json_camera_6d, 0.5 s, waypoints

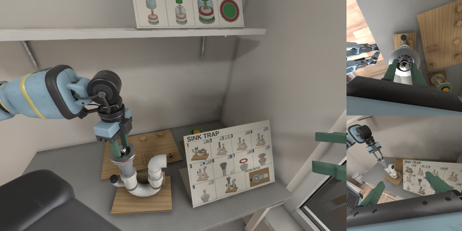R 307 72 298, -68 0 73, 68 -37 64, 110. L -170 105 469, -1 84 54, 24 -52 82, 36. Base. Camera 645, 0 -84 -55
{"right": {"position": [0.307, 0.072, 0.298], "rotation": [-0.267, -0.930, -0.252, 0.679, -0.367, 0.636], "gripper": 0.110}, "left": {"position": [-0.170, 0.105, 0.469], "rotation": [-0.971, -0.142, 0.194, 0.240, -0.524, 0.817], "gripper": 0.036}, "base": [0.000, 0.000, 0.000]}

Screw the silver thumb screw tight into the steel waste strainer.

{"right": {"position": [0.307, 0.072, 0.297], "rotation": [-0.267, -0.930, -0.252, 0.679, -0.367, 0.636], "gripper": 0.110}, "left": {"position": [-0.170, 0.104, 0.469], "rotation": [-0.974, -0.131, 0.184, 0.226, -0.526, 0.820], "gripper": 0.000}, "base": [0.000, 0.000, 0.000]}
